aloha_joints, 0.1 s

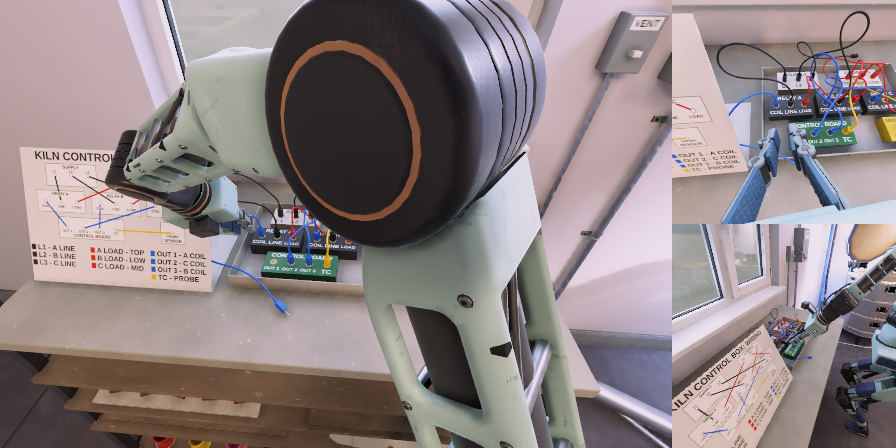R joints -45 23 11 97 -48 52 71, 492 373 170, 59 -7 -80, 13 -97 19, 17. Torso joints 241. Base. Camera 5 142 588, 77 6 -63, 8 -100 0
[-0.777, 0.399, 0.189, 1.687, -0.838, 0.902, 1.232, 0.12, 0.241, 0.000, 0.000, 0.000]

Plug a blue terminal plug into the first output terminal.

[-0.752, 0.422, 0.253, 1.613, -0.750, 1.086, 0.906, 0.12, 0.241, 0.000, 0.000, 0.000]
